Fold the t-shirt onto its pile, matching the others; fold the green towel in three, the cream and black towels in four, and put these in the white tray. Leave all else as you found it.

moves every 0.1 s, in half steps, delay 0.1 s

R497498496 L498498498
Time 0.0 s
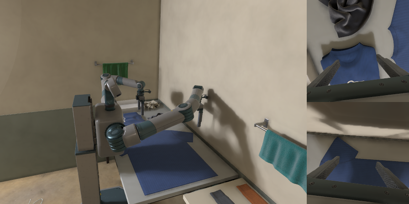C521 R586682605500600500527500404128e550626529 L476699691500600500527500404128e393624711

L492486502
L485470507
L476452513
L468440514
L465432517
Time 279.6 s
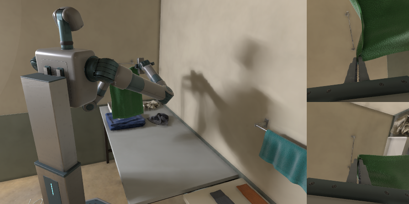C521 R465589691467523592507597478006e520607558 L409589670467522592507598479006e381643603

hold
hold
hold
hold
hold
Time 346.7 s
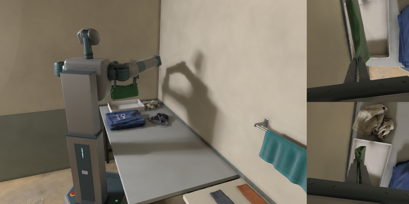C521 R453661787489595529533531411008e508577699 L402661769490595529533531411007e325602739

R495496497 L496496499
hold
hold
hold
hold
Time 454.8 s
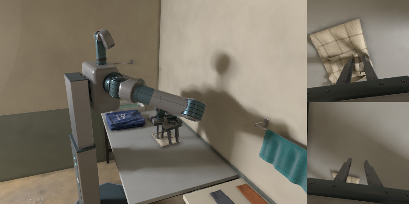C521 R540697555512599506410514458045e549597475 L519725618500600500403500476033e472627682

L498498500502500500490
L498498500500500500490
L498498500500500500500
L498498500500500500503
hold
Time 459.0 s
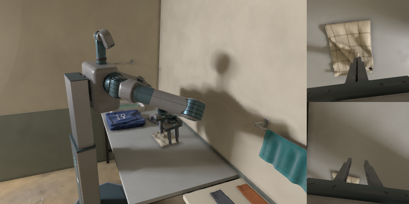C521 R540697555512599506410514458045e549597475 L523715622501600498410500456003e471622686

L507486515495470497500
L507488517495466495500
L510488519493464495500
L510490520493460495500
L512492522491458496500
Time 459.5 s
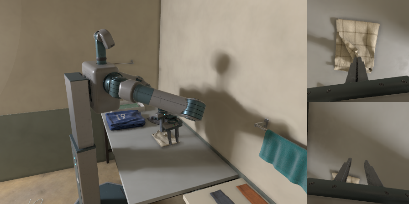C521 R540697555512599506410514458045e549597475 L525713625504600495422500438003e468623690

L512494522491456496500
L513498524489454496500e477512519
L513502524487452498500e477514517
L515506526485450499500e474516515
L515510526484450501500
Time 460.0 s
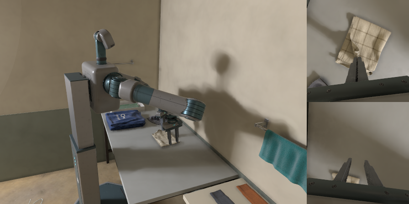C521 R540697555512599506410514458045e549597475 L528712629509599491444497417003e463625694

L515512526484450501500
L515514526484452499500
L515514526484452499500
L515516524484454501500
L514514522484456503500
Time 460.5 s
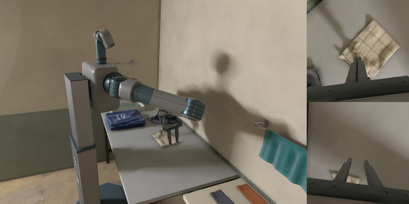C521 R540697555512599506410514458045e549597475 L531715634513598483475487404003e457630696

L512516520485458505500
L512516518485462505500
L509516517485464505500
L507516515487468505500
L507514513487470505500
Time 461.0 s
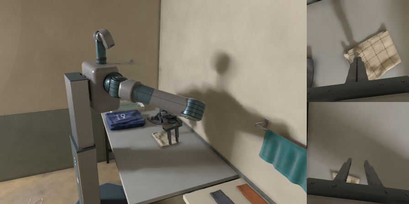C521 R540697555512599506410514458045e549597475 L534718638515596477504476403003e453635697

L506514511489474504500
L506514511489476504500
L506512511491478504500e497510496
L504512511491478504500e499510496
L502508508e502504498
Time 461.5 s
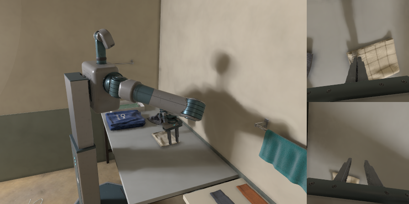C521 R540697555512599506410514458045e549597475 L536722640517594472523468408003e450638697

hold
L498500502498496500500
hold
hold
L496500501503498506511
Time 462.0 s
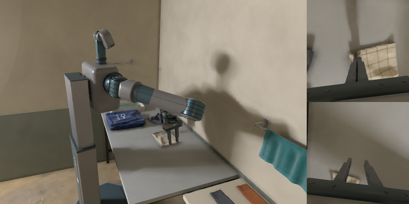C521 R540697555512599506410514458045e549597475 L536723641517594470529466411003e450638697

L494500503506496509516
L493500505510496510500
L492500512514496511504
L490498520518496511500
L485494529523496512500
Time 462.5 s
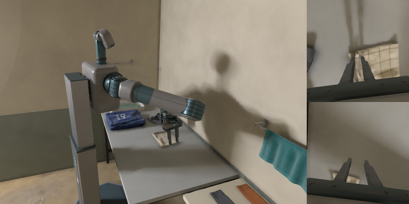C521 R540697555512599506410514458045e549597475 L536723642513596475533472410023e453637695

L482488534525496514500
L480482534525498514505
L481472530523502512500
L480466522520506510500
L482462514516512507500
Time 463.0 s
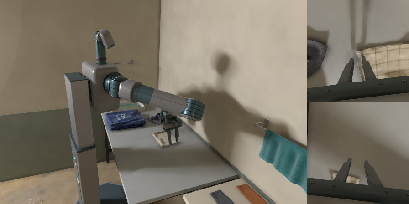C521 R540697555512599506410514458045e549597475 L533721648505599490536489407028e457633694

L483462507511514504503
L484466501507516503500
L485468499507516503500
L487472494505514503500
L489476494504512501500
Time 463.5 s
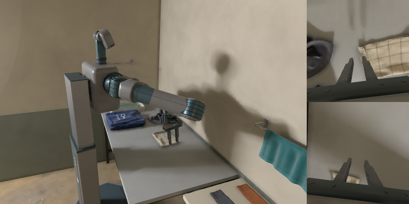C521 R540697555512599506410514458045e549597475 L530714650501600498528498404031e459628696

L491484496
L493490497
hold
hold
hold
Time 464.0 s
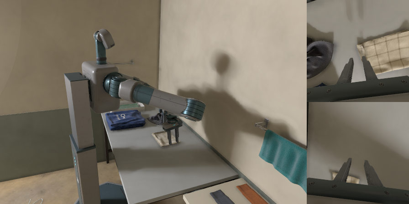C521 R540697555512599506410514458045e549597475 L529711649500600500523500403031e460626696

R493500507 L493494497500508500503
R490502514 L486490492500514500500
R488502521 L482488489502522500500
R486504523 L477488488502524500500e501486506
R484504525 L477486486502528498500
R483506528500500502500 L475486484500530498500
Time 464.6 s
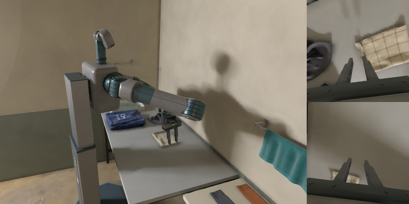C521 R539698558512599506410514458045e551599479 L526710647500600501511501401034e460624697

R482506532 L474484483502534498500
R480506534e516508542 L472484481502536500503
R479508537e517510546 L470484479502540500500
R477508539e516514550 L467486478502542498500
R474510544502500502500e514516552 L467488476502546498500
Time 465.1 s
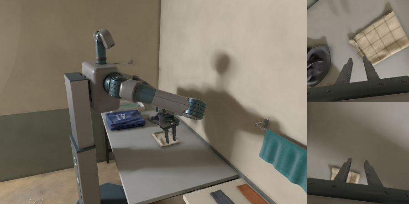C521 R536699563511599506410513459045e553601485 L522707644502600502489502401037e459622699

R472510546 L465490474502548498500
R473512548 L466492474502550498500
R473512550 L466494474504552497504
R473512550500500502500 L468496473504552497500
R471514550502498502500 L468498471504550497500
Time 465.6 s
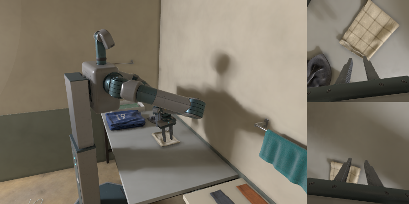C521 R531702572510599507410512459045e556604496 L516706639504600502457504410040e459621700

R471512548 L470500473502548498500e506488499
R472512546502500502500 L472502473502548498500
R476512543502500502500 L475502474502544498500
R475512541 L475504476502542498503
R477510539502500502500 L480504479502538498500
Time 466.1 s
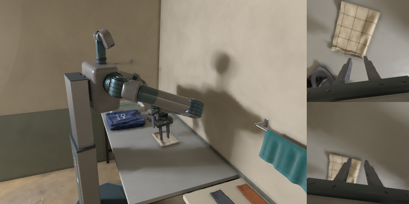C521 R526705582509599508410512458045e557609506 L510706633507600502430507429041e459619700

R478508535 L480504481502534498500
R482508532502500502500e501508536 L482504483502530498500
R483508528 L484504483502528498500
R484508525 L487504484502526498500
R484506523500500502500 L487504486502524498500
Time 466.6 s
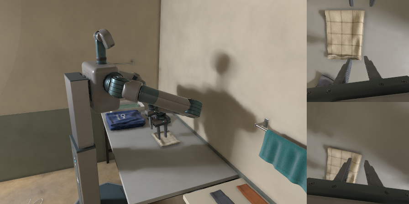C521 R522707589508599509410511459045e557612514 L507707629509600501415509448044e460618700

R489504516
L493502495
L496500499500504500500
L498500498
hold
